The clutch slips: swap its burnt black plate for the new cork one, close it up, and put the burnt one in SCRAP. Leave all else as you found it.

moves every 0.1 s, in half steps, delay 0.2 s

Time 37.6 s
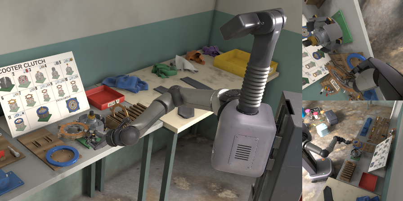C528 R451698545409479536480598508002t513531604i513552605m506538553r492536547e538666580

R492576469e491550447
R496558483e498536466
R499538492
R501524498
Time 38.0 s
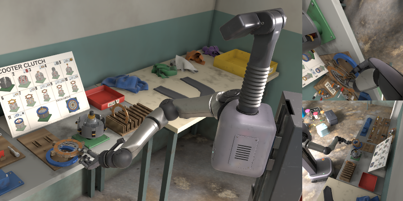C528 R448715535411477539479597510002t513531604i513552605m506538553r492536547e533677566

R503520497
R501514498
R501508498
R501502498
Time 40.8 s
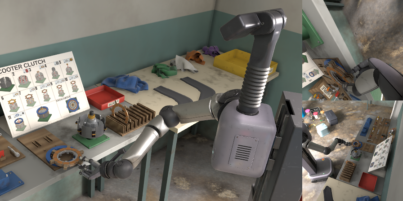C528 R450722533411476539478597510014t513522604i513560606m506536562r492534555e534680564

R541478496492498482500
R536470505490496472500
R535464509486494467500
R532460518485494463500
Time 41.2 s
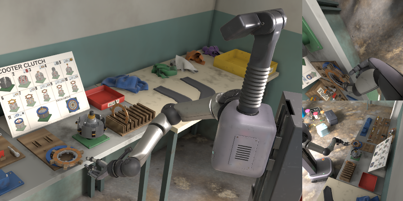C528 R459720532409487539488599505013t513522604i513558605m506536562r492534555e536678570

R534462527486494461500
R534462546486494461500
R537462561486492461500
R536462574486490461500
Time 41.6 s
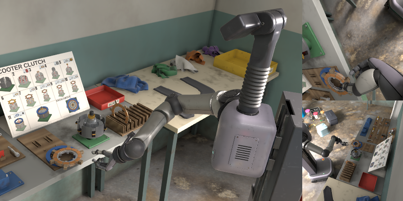C528 R464715536407509536509600497013t513522604i513558605m506536562r492534555e539672577

R538464578486490461500
R536464580488492463500e559458554
R534466580488492463500
R522474578488492465500
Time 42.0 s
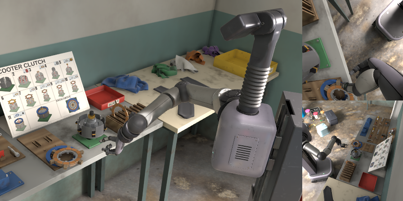C528 R470709549410534529532594490013t513522604i513558605m506536562r492534555e547663589

R512482577491492468500
R501492575492492472500
R494496577494492473500
R491500577494494473500
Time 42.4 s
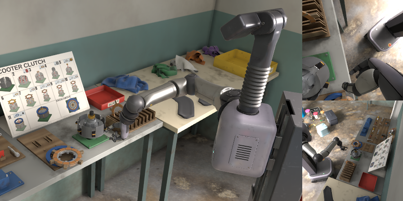C528 R474706563418554521552584487013t513522604i513558605m506536562r492534555e556657596

R489500573494494476500
R492500557496494480500
R494498540496496486500
R497498521
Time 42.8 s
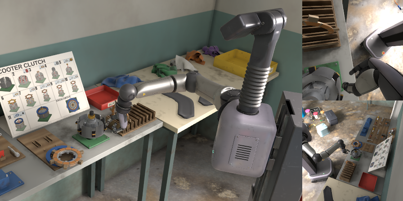C528 R473706577427567516565575486013t513522604i513558605m506536562r492534555e557654597

R501498508
R502498501501500498500
hold
hold
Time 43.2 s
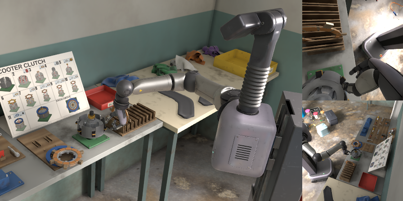C528 R472706581430570514569571486013t513522604i513558605m506536562r492534555e556654597

R489502501t500501500i500498500
R479504503t501514496i502486496m499500499r500500499
R473504503t500501500i500498500m499500501r500499500
R477502501t502518494i503483494m500500499r500500499
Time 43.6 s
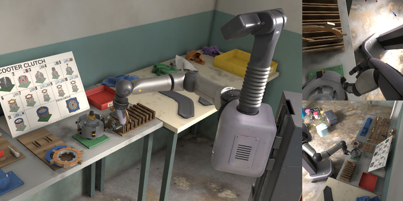C528 R471706581430570514569571486012t513522604i513557605m506536562r492534555e555654596

R489498501502500513500t500495502i499505502m500500501r500500501e506508502
R498496499505500525500t500494502i499505502e528510514
R498496499508500533500i498506502
R501498498508500536500
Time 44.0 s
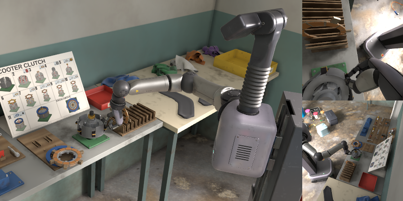C528 R469707582428568515567573487000t514531602i514552604m505536562r492534555e553654595

R503498497510500540500i499503500
R504500495509500545500i499502500
R504500495509500548500
R504500495509500548500i500499500
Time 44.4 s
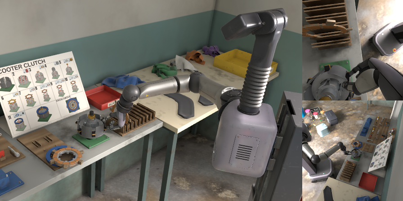C528 R469706582415549518548587491011t513523605i512558606m505536562r492534556e561655599

R501500496510500549500i500498500
R501502496510498549500i500496500
R500502497510498549500
R498502496510498549500i501494499
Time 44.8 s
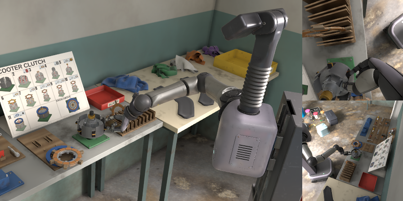C528 R471705582404519521518598497013t513523605i512560606m505536562r492534556e571656602

R495500496509498548500i501493499
R494502498509498548500
R494502498509498548500
R496502499510500546500
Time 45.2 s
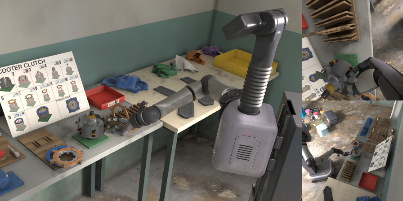C528 R472705581402493520494600502009t513523605i513553605m505536562r492534556e575659602

R497502497508500539500i500504501
R495500496506498532500e502532491
R495500496505498528500i499506501
R496500499505500528500i499507502
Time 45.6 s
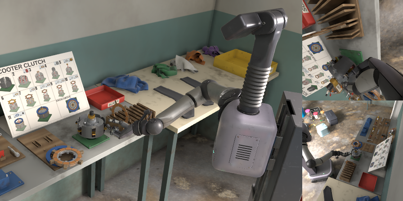C528 R472705581407468519469595507008t513523605i514550604m505536562r492534556e576664601

R496500499508500533500i499508502
R496500499508500536500i498509502
R493498499504500517500
R490494499498500493500i498510502
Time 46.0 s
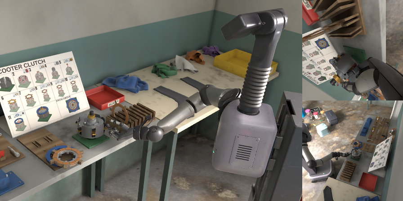C528 R472705581415451518452587510008t513523605i514551605m505536562r492534556e576669600

R489490501494500476500i498511502
R487490499492500469500i498512502
R483490501492500467500i498513502
R479490503492498464500i498514502
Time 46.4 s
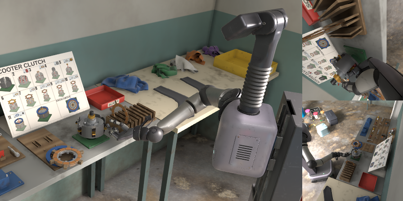C528 R472705581413454518455589510008t513523605i513551604m505536562r492534556e576669599

R476490503493498462500i498516502
R473490503493500462500i498518503
R469492505492500464500i497519503
R466492505492500464500i497521503
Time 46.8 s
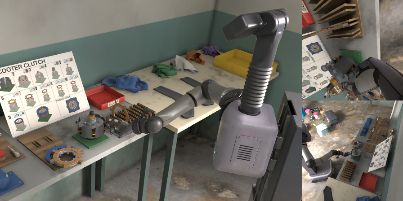C528 R471705581404479520480598505007t513523605i514549603m505536562r492534556e576662601

R462494507492498464500i497523503
R466498502492498467500i499506501
R473502503494500476500
R479508503
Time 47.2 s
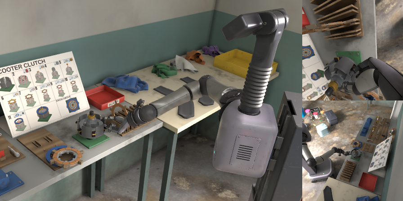C528 R467703582402499520499600501012t513523605i512558606m505536562r492534556e573659602

R483508501498500493500i500505500
R487508502
R489508501500500497500
R494508500
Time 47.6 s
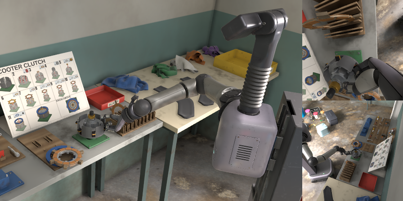C528 R464703582402508520508600498011t513523605i513556606m505536562r492534556e568658601

R500508500502500501500i499507500
R504508498502500504500
R507508498
R507508498
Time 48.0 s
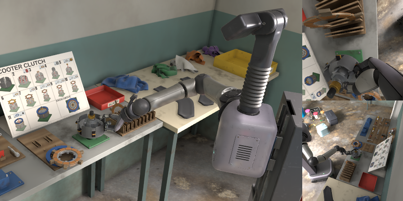C528 R464703582402508520507600499010t513523605i513555605m505536562r492534556e568658601

hold
R504506498
hold
hold
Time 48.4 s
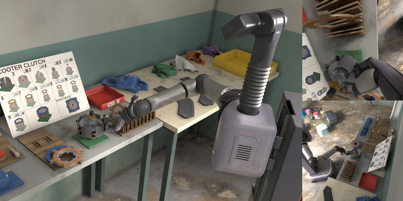C528 R464703582402507520507600499011t513523605i513555605m505536562r492534556e569658601

hold
hold
hold
hold
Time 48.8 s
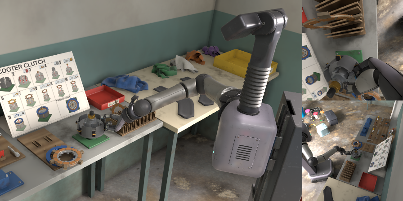C528 R464703582402507520507600499011t513523605i513555605m505536562r492534556e569658601

hold
Ri499508500
R501506498498500499500
R504502498497500492500
R507496498496500483500
